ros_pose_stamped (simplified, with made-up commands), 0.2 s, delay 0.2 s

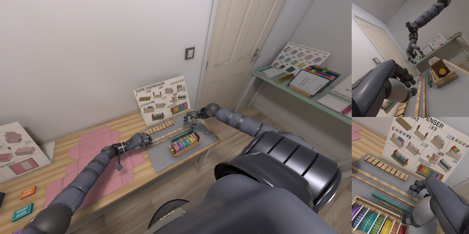R 454 -382 145, -4 26 -97, 99 -8 -6, 48, tips 15 16 124, 23 79 125, 7 78 125, -10 40 66, -22 39 60. L 498 -113 114, -6 -71 -71, 6 70 -71, 5, tips 15 -36 125, 21 -56 125, 4 -57 125, -13 -58 122, -28 -59 109. Base. Head -34 49. Camera 115 -45 760, 55 -37 -75, -57 -83 0
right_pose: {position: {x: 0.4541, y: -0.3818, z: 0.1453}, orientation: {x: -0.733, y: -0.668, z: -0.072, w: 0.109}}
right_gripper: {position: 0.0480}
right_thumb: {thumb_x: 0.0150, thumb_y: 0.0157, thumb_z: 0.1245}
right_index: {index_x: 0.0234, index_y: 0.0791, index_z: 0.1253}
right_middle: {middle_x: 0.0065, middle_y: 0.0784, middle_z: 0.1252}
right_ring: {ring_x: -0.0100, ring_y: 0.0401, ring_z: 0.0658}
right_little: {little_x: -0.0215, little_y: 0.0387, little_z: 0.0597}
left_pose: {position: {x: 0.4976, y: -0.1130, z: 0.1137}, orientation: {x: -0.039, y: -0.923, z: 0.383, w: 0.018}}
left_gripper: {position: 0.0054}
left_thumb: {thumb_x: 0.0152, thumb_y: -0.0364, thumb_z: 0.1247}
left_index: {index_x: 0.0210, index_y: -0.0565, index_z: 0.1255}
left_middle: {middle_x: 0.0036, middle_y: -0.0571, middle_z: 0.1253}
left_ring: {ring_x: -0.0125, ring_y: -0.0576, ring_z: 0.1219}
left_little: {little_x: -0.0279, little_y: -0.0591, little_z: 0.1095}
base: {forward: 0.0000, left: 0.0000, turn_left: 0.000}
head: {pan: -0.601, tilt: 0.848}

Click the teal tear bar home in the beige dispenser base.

right_pose: {position: {x: 0.4751, y: -0.3523, z: 0.1415}, orientation: {x: -0.741, y: -0.668, z: 0.004, w: 0.062}}
right_gripper: {position: 0.0183}
right_thumb: {thumb_x: 0.0150, thumb_y: 0.0305, thumb_z: 0.1245}
right_index: {index_x: 0.0234, index_y: 0.0636, index_z: 0.1253}
right_middle: {middle_x: 0.0065, middle_y: 0.0630, middle_z: 0.1252}
right_ring: {ring_x: -0.0101, ring_y: 0.0401, ring_z: 0.0655}
right_little: {little_x: -0.0213, little_y: 0.0387, little_z: 0.0597}
left_pose: {position: {x: 0.4977, y: -0.1129, z: 0.1137}, orientation: {x: -0.039, y: -0.922, z: 0.384, w: 0.019}}
left_gripper: {position: 0.0055}
left_thumb: {thumb_x: 0.0152, thumb_y: -0.0365, thumb_z: 0.1246}
left_index: {index_x: 0.0211, index_y: -0.0564, index_z: 0.1255}
left_middle: {middle_x: 0.0036, middle_y: -0.0575, middle_z: 0.1261}
left_ring: {ring_x: -0.0125, ring_y: -0.0583, ring_z: 0.1217}
left_little: {little_x: -0.0278, little_y: -0.0591, little_z: 0.1095}
base: {forward: 0.0000, left: -0.0001, turn_left: 0.000}
head: {pan: -0.599, tilt: 0.848}
